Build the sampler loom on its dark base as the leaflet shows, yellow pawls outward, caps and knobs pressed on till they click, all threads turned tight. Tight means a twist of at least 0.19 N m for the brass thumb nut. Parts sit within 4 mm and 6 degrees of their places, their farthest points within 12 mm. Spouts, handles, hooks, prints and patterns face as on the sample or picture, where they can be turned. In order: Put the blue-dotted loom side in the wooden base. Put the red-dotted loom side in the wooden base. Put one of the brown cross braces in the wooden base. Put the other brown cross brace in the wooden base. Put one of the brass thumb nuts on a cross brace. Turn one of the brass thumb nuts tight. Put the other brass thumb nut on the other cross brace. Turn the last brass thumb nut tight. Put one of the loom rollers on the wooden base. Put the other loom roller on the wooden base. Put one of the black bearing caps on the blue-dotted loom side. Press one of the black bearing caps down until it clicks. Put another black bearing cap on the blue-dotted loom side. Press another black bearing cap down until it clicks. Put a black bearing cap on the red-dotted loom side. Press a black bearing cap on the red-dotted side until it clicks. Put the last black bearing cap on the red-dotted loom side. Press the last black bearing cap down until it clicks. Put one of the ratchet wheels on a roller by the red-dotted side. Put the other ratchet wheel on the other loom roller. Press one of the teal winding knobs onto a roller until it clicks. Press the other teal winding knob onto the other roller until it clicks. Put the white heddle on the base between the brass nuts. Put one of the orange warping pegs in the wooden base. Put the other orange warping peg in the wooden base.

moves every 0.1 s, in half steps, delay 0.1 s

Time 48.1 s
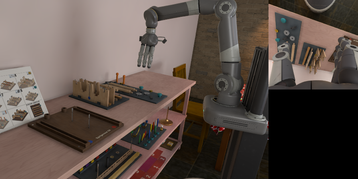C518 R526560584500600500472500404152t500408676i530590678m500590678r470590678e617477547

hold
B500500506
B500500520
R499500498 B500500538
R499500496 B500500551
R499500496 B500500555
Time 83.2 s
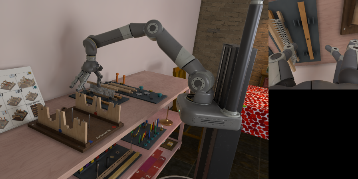C518 R438609588501600501433501426093t500434676i530619662m500550678r470625657e530511566

R502510504502496500500t500510500m500487484
R504512506502496500500t500510500m500489488
R504514506500496500500t500510499m500490494
R504514506500496500500t500511492m500498498
R504514506502494500500t500512487m500495499
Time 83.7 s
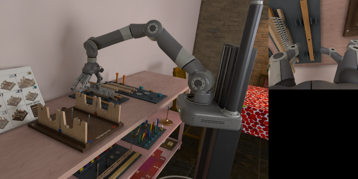C518 R439612589501600502436502423059t500448676i530619662m500531661r470625657e530512567

R504516506502494498500t500512484m500497500
R504516506500496498500t500512488
R504516506500496500500t500509493
R504514504502494500500t500507498
R504514504502494500500t500497504m500498500
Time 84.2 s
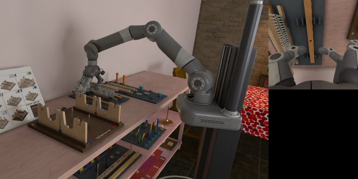C518 R440617591502600503440503420036t500467658i530619662m500526660r470625657e529513569

R502514504500496500500t500496503i500503497m500493497r500496503
R502514506500496500500t500503500m500500499r500499500
R502512504500496500500i500503497m500502500r500501499
R504512504500496500500i500503497
R504512504502496500500m500502501
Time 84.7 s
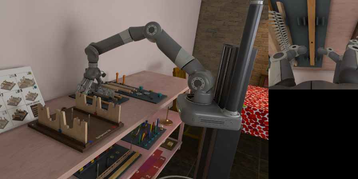C518 R441621592502600503443504418032t500469659i530617663m500524659r470623658e529514570

R502512504502496498500
R502510502
R502510502500498500500i500506495
R502508504
R502508502500498500500
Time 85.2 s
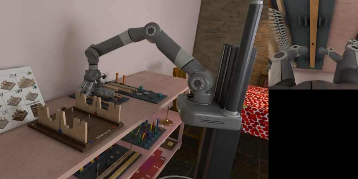C518 R442624593503600504446505416031t500472658i530616664m500526660r470625657e528515570

R500508502i500505496
R500508502500498500500i500505496
R502506500i500505496
R502506500i500504496
R500504500
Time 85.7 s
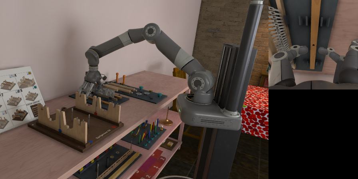C518 R442626593503600504447505415031t500472658i530622659m500526660r470625657e528516571

R500504500i500503497
R500504500
hold
R500502500i500504496
Ri500504496
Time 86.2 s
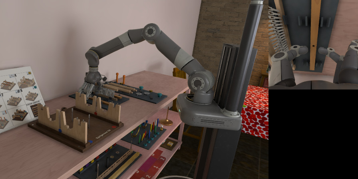C518 R442627593503600504447505415031t500472658i530622659m500526660r470625657e528517571

hold
hold
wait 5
R500514500496498502500
R500528500492498505500
R500532502494500504500
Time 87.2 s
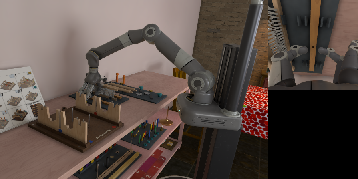C518 R442630593501600502448503415031t500472658i530622659m500526660r470625657e528517572

R500526500
R500514498
hold
hold
Rt500504500i500503497m500496500
Rt500507500m500493500
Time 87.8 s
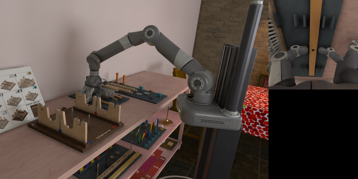C518 R442634593500600501448501415031t500472658i530622659m500526660r470625657e528519574

Rt500504498i500501499m500493497r500497503
Rt500508496i500498502m500487494r500493506
Rt500511494i500494505m500483491r500493506
Ri500492506m500486493r500492506
Rt500511496i500492506m500486494r500492506
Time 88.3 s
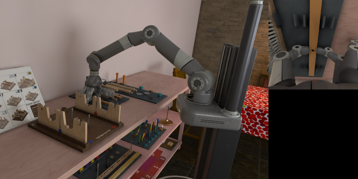C518 R442634593500600501448501415018t500477656i530619662m500518658r470619661e528519574

Ri500494504m500485493r500492506
Ri500494504m500484493r500492505
R500496500t500510495i500494504m500483492r500492505
R500480500498502500500i500494504r500492505
R498458498500506500500r500492505
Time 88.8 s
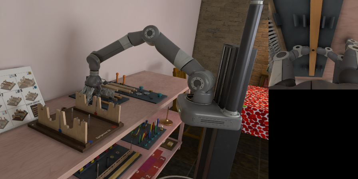C518 R442634593500600501448500415017t500479657i530608670m500519659r470608670e528519574

R489430493500514500500r500493504
R481410483500524500500
R468406474500532500500
R459412463500536500500
R450422451500536500500
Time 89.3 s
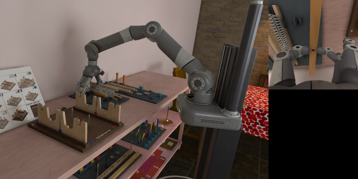C518 R438614590499600500433500425017t500479657i530604673m500519659r470599675e529513568

R448430443500536500500r500498500
R449438433500538500500
R451444425500538500500r500498501
R454452417500536500500r500498501
R460460413500536500500
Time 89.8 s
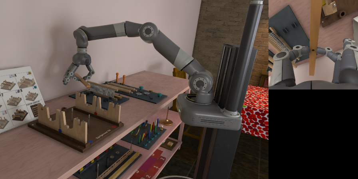C518 R424595573499600500411499454017t500479657i530604673m500519659r470597675e521516555

R470468408500538500500
R479476401500538500500
R487484399500536502500
R497492396500536502500
R511502397500536502500e509474461
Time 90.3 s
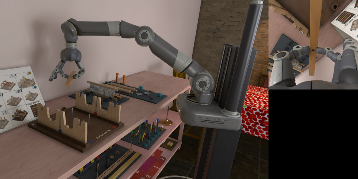C518 R416587546499600501401499489017t500479657i530604673m500519659r470595676e515519540

R521512398500536500500
R529522404498536500500
R536532409498538502500
R540546419498538502500
R541558429498534502500
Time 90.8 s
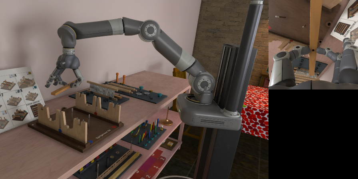C518 R422592518499600501403498525017t500479657i530604673m500519659r470595676e520511530

R535568449500530500500
R524568468500524500500
R511554485498514500500
R504536496498508500500
R502518500
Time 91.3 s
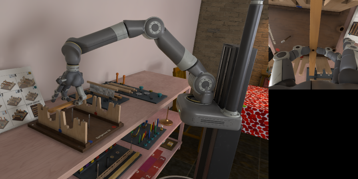C518 R430609506498600502413498549017t500479657i530604673m500519659r470595676e523508524

hold
hold
hold
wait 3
R500502500
R500506500
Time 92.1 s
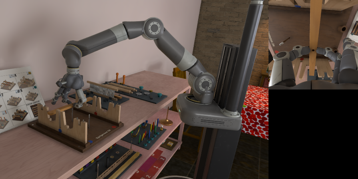C518 R430611506498600501414498550017t500479657i530604673m500519659r470595676e522509524

R500510500
R500510500500500498500
R500510500
R498510500
R500512502
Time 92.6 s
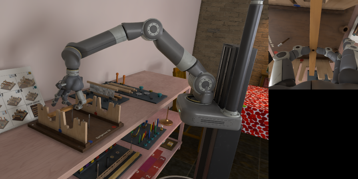C518 R430614506499600501413499550017t500479657i530604673m500519659r470595676e521510524

R500512502
R500510500
R500510500
R500510500t500510496m500482491
R500510500
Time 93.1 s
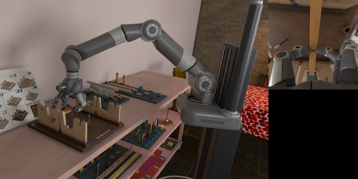C518 R430617506499600501413499550017t500479657i530604673m500519659r470595676e520511524

R500510500
R502510500
R500510500
R500510500
R500510500
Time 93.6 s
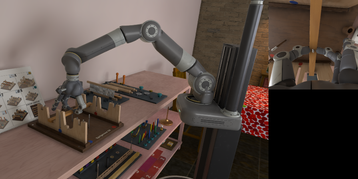C518 R430620506499600501414499550017t500479657i530604673m500519659r470595676e519512524

R502508500
hold
hold
R500502500m500483491
Rt500505498m500491496
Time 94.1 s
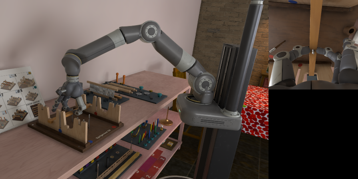C518 R430621506499600501414499550017t500479657i530604673m500519659r470595676e519513524

R500500500t500499500m500499500
R500498500t500498500m500501500
Rt500497500m500502500
Rt500496500m500503500
Rt500494501i500507496m500505500r500510495
Rt500496500i500511492m500505500r500519490
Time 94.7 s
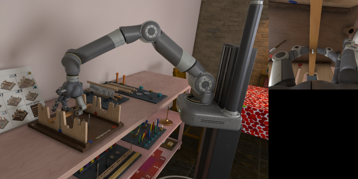C518 R430621506499600501413499550023t500475657i530604673m500522660r470595676e519513524

R500496502i500515489r500520488
R500484502t500499500i500513490r500515490
R500470502i500510492r500506495
R502464504r500506495
R503464510i500503497r500506495
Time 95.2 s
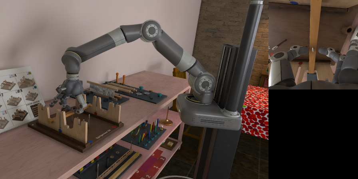C518 R430618506499600501413499550032t500471657i530622660m500526660r470617664e520511524

R503474514r500507494
R501484514
R501492508i500504497
hold
Ri500502498
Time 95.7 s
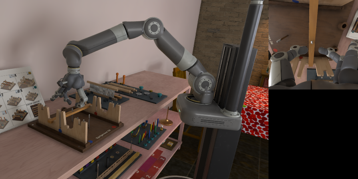C518 R430611509499600501414499550032t500471658i530622659m500526660r470624657e522508525

Ri500501499
Rt500500501m500500501
Rt500493508m500508507
Rt500476518m500527518
Rt500455519m500549518
Rt500446510m500553509
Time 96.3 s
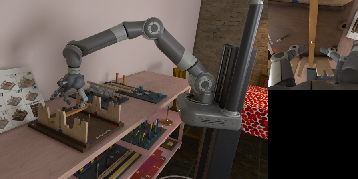C518 R430611509499600501413499550050t500463666i530625657m500537669r470624657e522509525

Rt500463503
Rt500480498m500517497
Rt500490498m500505499
Rt500495498
R500498500500502500500t500501499m500495500
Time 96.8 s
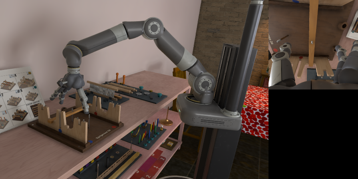C518 R430612509499600501413499550152t500410677i530625657m500590678r470624657e522509525

R500492502500504500500t500511499m500488500
R500482502500506500500m500489500
R502470506500508500500t500510499m500489500
R503460512500512500500t500508499m500489499
R506452524500516500500t500507500m500489500
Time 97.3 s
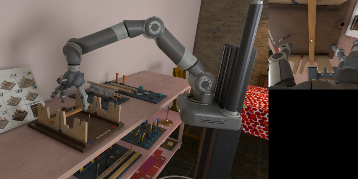C518 R430608509499600501416499554134t500420676i530625657m500577678r470624657e523507525

R506450536500520500500t500507500m500489500
R509456543500522500500t500507500m500488500
R509462549500524500500t500507500m500488500e517482521
R512468555500524498500t500508500m500488500
R512474557500524498500t500508500m500488500
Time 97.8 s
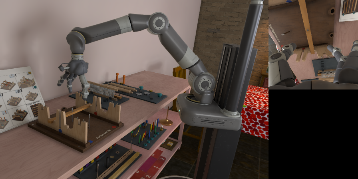C518 R432595519499600501428498570105t500430676i530625657m500558678r470625657e528502529

R512480557500524500500t500509500m500488500
R512482557500524500500t500509500m500488500
R512486561500524500500t500510500m500488500
R512488563500524500500t500510500m500488500
R512490561500524500500t500510500m500488500
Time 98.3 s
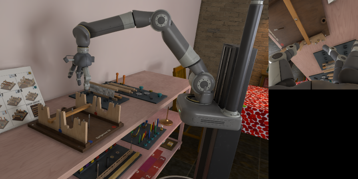C518 R436590536499600501447499585075t500442676i530625657m500541678r470625657e533498534

R512492561500526500500t500511500m500495500
R512496561500524500500t500511500m500495500
R514496563500524500500t500512500m500496500
R514498563500524500500t500512500m500497500
R512498563500524500500t500513499
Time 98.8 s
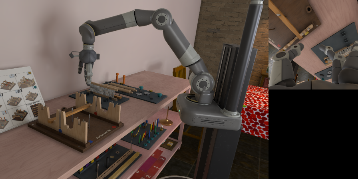C518 R439588553499600501469499595049t500457676i530625657m500529678r470625657e535496538

R512500563500524500500t500503499i500499501m500495499
R512502561500524500500t500507498i500494505m500486496r500497503
R512504561500524500500t500502500i500499500m500499500r500500499
R512504561500524500500t500508498i500498502m500494498r500498501
R512506563500526500500t500502501i500504497m500508502r500502498
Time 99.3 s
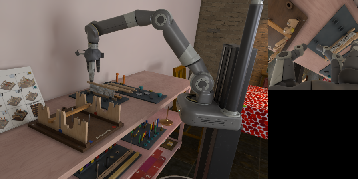C518 R443588571499600500492500600028t500468675i530621660m500520676r470623659e536496543

R514508561500526500500
R514510561500524498500
R512510561500524500500
R510512561500524500500
R512512561500524500500
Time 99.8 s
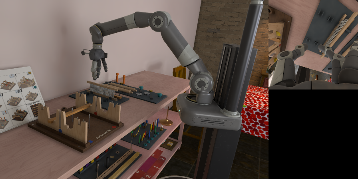C518 R447590588500600500516500599034t500470676i530625657m500527678r470625657e535499549

R512516561502524500500e496512528
R512516559502524500500
R514520559500522500500
R512524555500522500500
R509526549500520500500
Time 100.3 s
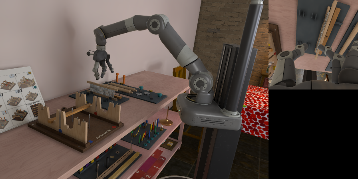C518 R450595605500600500539500592034t500470676i530625657m500527678r470625657e533503556

R509528539500514500500
R506528528502512502500
R503526518502510502500
R503518508
R500514504
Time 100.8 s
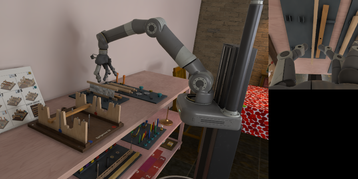C518 R452602615500600500552500586034t500470676i530625657m500527678r470625657e531507561

R500508500500500500500
hold
hold
hold
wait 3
R502516498t500506500m500495500
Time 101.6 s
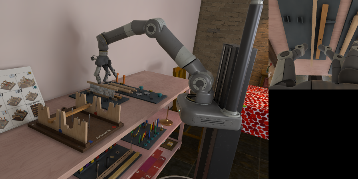C518 R452604615500600500552500585034t500470676i530625657m500527678r470625657e530508561

R502534498
R500538498t500506500m500495500
R500530500t500506500m500495500
R500516500t500506500m500495500
Rt500506500m500495500
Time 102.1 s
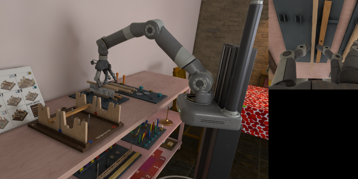C518 R452612615500600500552500585020t500477676i530625657m500521678r470625657e529509562

Rt500506500m500495500
Rt500506500m500495500
Rt500506500m500495500
Rt500501499m500499499
Rt500510495i500498502m500483492r500497503
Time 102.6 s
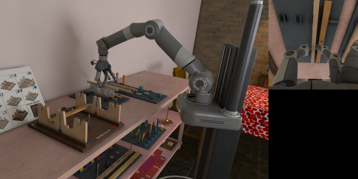C518 R452612615500600500552500585008t500484677i530625657m500516679r470625657e529510562

Rt500520490i500494505m500468483r500493506
Rt500528485i500491508m500459475r500493506
Ri500492507m500460476r500492506
Ri500492506r500492506
Ri500492506r500492506
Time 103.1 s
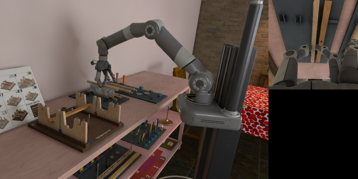C518 R452612615500600500552500585004t500486675i530617664m500514677r470616664e529510562

R500496500i500494504r500492505
R500480500r500492505
R500464498r500492505
R493452486r500492505
R484448469
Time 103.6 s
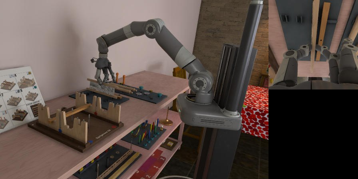C518 R452607615500600500552500585004t500486675i530604673m500514677r470604672e529508561

R468462444
R459482425
R459508427
R466524440
R480530465
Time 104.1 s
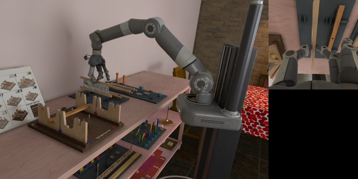C518 R443602598500600501552499585004t500486675i530604673m500514677r470599675e528507553

R491526487
R498516496
hold
R502498500
hold
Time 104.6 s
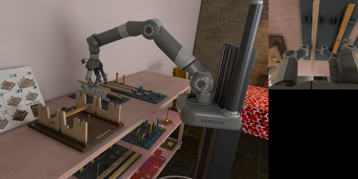C518 R441607595500600500552500585004t500486675i530604673m500514677r470599675e525509552

hold
R500500500500498500500
hold
hold
R498510500502500500500
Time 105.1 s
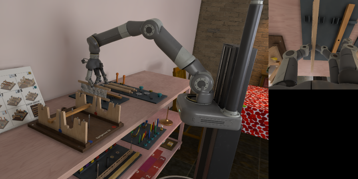C518 R441607595500600500551500586004t500486675i530604673m500514677r470599675e525509552

R498518498
R498520496502500500500
R500516498
R502514500
R500512500
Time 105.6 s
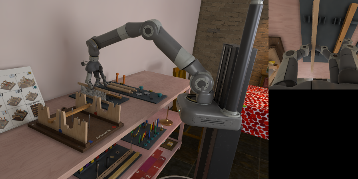C518 R440611594500600502551498586004t500486675i530604673m500514677r470599675e524510551

hold
R500500500
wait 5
Rt500514494i500502499m500478490
Rt500501500i500501500m500499500
Rt500498500m500501500
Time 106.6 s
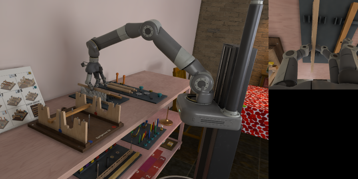C518 R440613595500600502551498586005t500486675i530604673m500514677r470599675e524511551

Rt500497500m500502500
Rt500497499i500499501m500502499
Rt500491500i500505497m500507500r500507496
Rt500482500i500513491m500516500r500514491
Ri500510493r500515491
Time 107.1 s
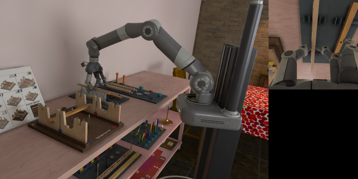C518 R440612595500600502551498586014t500481675i530605672m500519677r470601674e524510551

Ri500513490r500514490
Rt500495500i500510492r500512490
Ri500507494r500509492
Ri500504496r500506495
Ri500503497
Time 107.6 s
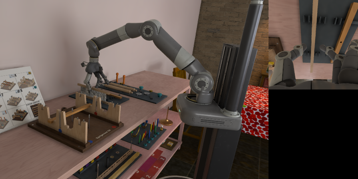C518 R440612595500600502551498586044t500465676i530621660m500533678r470621660e524510551

R500498502i500504496
hold
R500500500
hold
Rr500501499
R500490500
